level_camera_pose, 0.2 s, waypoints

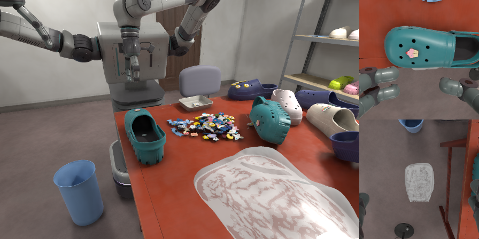R -443 67 552, 0 100 0, 92 0 38, 126, tips 0 -75 146, 12 74 147, -12 74 147. L -160 206 654, 4 97 -23, 38 -23 -90, 45, tips 0 32 129, 12 -30 130, -12 -30 130. Camera 401, 1 48 88, 100 -1 0
R389517388500600500592500538126t500500500i500500500m500500500 L460552414504597477538477410045t500500500i500500500m500500500

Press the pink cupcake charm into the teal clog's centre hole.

done
